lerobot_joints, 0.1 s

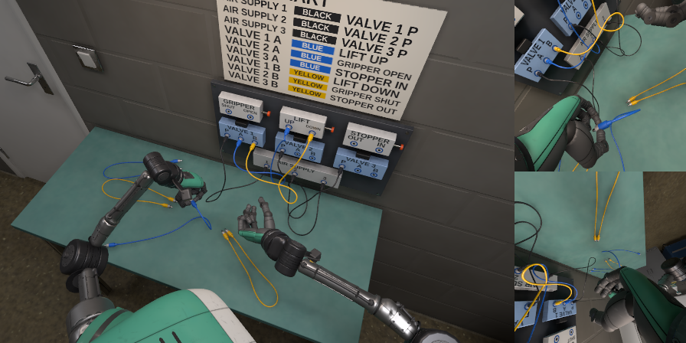R joints 116 46 -89 126 66 -42 -93, 522 39 266, 89 46 1, -26 53 -81, 28, tips 15 25 124, 23 69 125, 6 68 125, -10 40 66, -22 40 59. L joints 71 50 -31 103 72 -104 9, 521 249 166, -22 10 -97, -86 45 24, 1, tips 17 -35 106, 18 -57 107, 6 -45 63, -10 -43 55, -22 -42 50. Torso joints 180. Base. Camera 50 -138 1104, 56 20 -80, 34 -94 -1
{"right_j1.pos": 116.3, "right_j2.pos": 46.3, "right_j3.pos": -88.6, "right_j4.pos": 125.5, "right_j5.pos": 66.3, "right_j6.pos": -42.2, "right_j7.pos": -92.7, "right_grip.pos": 29, "right_thumb_x.pos": 15.2, "right_thumb_y.pos": 25.1, "right_thumb_z.pos": 124.0, "right_index_x.pos": 23.4, "right_index_y.pos": 68.7, "right_index_z.pos": 125.3, "right_middle_x.pos": 6.1, "right_middle_y.pos": 68.1, "right_middle_z.pos": 124.9, "right_ring_x.pos": -9.7, "right_ring_y.pos": 40.1, "right_ring_z.pos": 66.2, "right_little_x.pos": -21.7, "right_little_y.pos": 39.6, "right_little_z.pos": 59.5, "left_j1.pos": 70.8, "left_j2.pos": 49.5, "left_j3.pos": -30.7, "left_j4.pos": 103.4, "left_j5.pos": 71.6, "left_j6.pos": -104.1, "left_j7.pos": 9.5, "left_grip.pos": 1, "left_thumb_x.pos": 17.4, "left_thumb_y.pos": -34.7, "left_thumb_z.pos": 105.7, "left_index_x.pos": 18.5, "left_index_y.pos": -57.1, "left_index_z.pos": 107.4, "left_middle_x.pos": 6.2, "left_middle_y.pos": -45.1, "left_middle_z.pos": 62.9, "left_ring_x.pos": -9.9, "left_ring_y.pos": -43.5, "left_ring_z.pos": 55.4, "left_little_x.pos": -21.9, "left_little_y.pos": -41.7, "left_little_z.pos": 50.3, "t1.pos": 180.3, "forward.pos": 0.0, "left.pos": 0.0, "turn_left.pos": 0.0}

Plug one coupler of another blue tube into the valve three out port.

{"right_j1.pos": 116.4, "right_j2.pos": 46.4, "right_j3.pos": -88.6, "right_j4.pos": 125.5, "right_j5.pos": 66.6, "right_j6.pos": -42.2, "right_j7.pos": -92.9, "right_grip.pos": 30, "right_thumb_x.pos": 15.3, "right_thumb_y.pos": 24.8, "right_thumb_z.pos": 124.0, "right_index_x.pos": 23.4, "right_index_y.pos": 68.9, "right_index_z.pos": 125.3, "right_middle_x.pos": 6.1, "right_middle_y.pos": 68.3, "right_middle_z.pos": 125.0, "right_ring_x.pos": -9.8, "right_ring_y.pos": 40.1, "right_ring_z.pos": 65.8, "right_little_x.pos": -21.3, "right_little_y.pos": 39.1, "right_little_z.pos": 59.4, "left_j1.pos": 80.4, "left_j2.pos": 43.5, "left_j3.pos": -39.1, "left_j4.pos": 95.6, "left_j5.pos": 75.5, "left_j6.pos": -104.1, "left_j7.pos": 4.4, "left_grip.pos": 0, "left_thumb_x.pos": 18.5, "left_thumb_y.pos": -43.6, "left_thumb_z.pos": 101.5, "left_index_x.pos": 20.2, "left_index_y.pos": -49.2, "left_index_z.pos": 103.6, "left_middle_x.pos": 6.2, "left_middle_y.pos": -44.4, "left_middle_z.pos": 62.6, "left_ring_x.pos": -10.0, "left_ring_y.pos": -43.7, "left_ring_z.pos": 55.2, "left_little_x.pos": -21.5, "left_little_y.pos": -41.7, "left_little_z.pos": 50.3, "t1.pos": 179.5, "forward.pos": -0.1, "left.pos": 0.0, "turn_left.pos": 0.0}
